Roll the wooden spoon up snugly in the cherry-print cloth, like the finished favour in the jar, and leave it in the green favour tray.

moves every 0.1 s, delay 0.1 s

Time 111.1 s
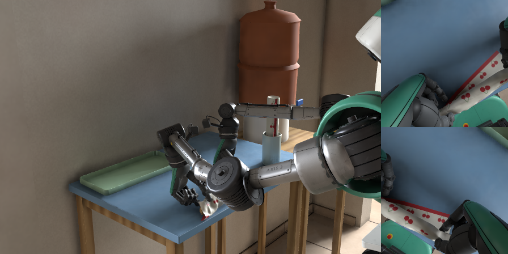C519 R532659595543568440444572541005t515529625i517554626m506544567r490541560l479540554e606603588 L509661564568566469550427454013t515473624i515434625m506457574r490460566l478461560e523614490

Rr500501499
hold
R496500502500498500500 L499500501
R491500506501496501500 L497500503
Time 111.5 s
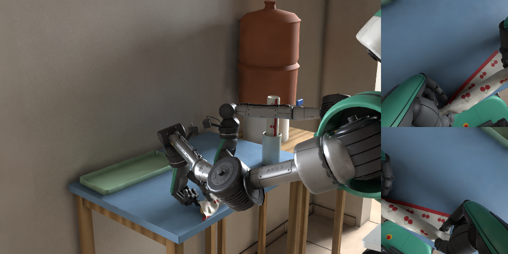C519 R532660596543568441444572542005t516529625i517554626m506544566r490542559l479541554e605603587 L509662564568566469550427454013t515473624i515434625m506457574r490460566l478461560e523614490

R487499507502495504500 L496500504501500501500
R487499508504495506500 L495500504502500503500
R490501507505495507500 L496499503504500504500
R493502506504497506500 L497499502505500505500
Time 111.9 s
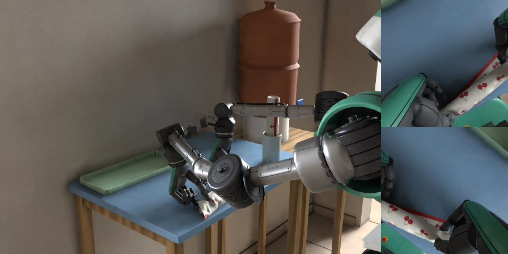C519 R527660599543572446437567540005t516529625i517554626m506544566r490542559l479541554e600599583 L507662566566569470552429453013t515474624i515434625m506457574r490460566l478461560e523613491

R496503504502498504500 L498500501503500504500t500499501
hold
hold
R500500500 Lt500498500
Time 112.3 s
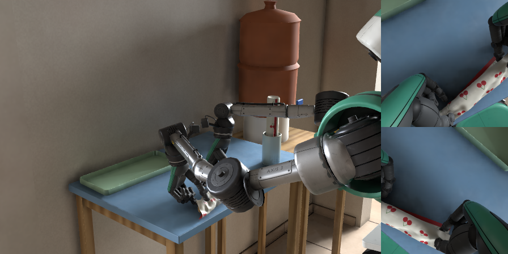C519 R526661600541576449433563540005t516529625i517554626m506544566r490542559l479541554e600599583 L506662566563572472555433450013t515474625i515434625m506457574r490460566l478461560e523614489

hold
hold
hold
hold
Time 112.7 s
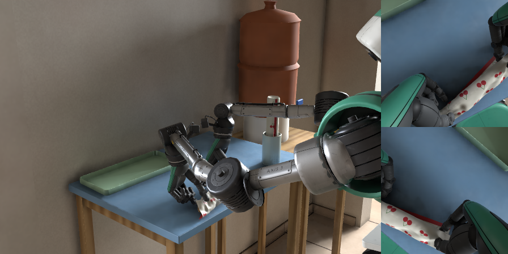C519 R526661600541576449433563540005t516529625i517554626m506544566r490542559l479541554e600599583 L506662566563572472555433450013t515473625i515434625m506457574r490460566l478461560e523614489

hold
Lt499498499
hold
hold
